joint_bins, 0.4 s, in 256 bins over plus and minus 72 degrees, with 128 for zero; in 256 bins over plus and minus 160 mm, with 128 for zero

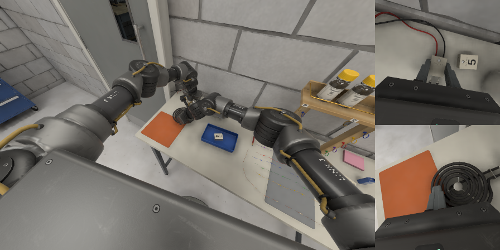R joints 73 -11 -96 61 -39 -12 -95, 555 229 887, 23 60 -77, 93 -37 -2, 0. L joints 83 10 -110 43 -50 1 -63, 750 186 869, 37 -7 -93, -19 -98 0, 35. Torso joints 774. Base. Camera 116 21 1462, 57 20 -80, 32 -95 0

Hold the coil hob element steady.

128 128 128 128 128 128 128 0 129 131 129 134 126 126 130 57 128 128 128 128
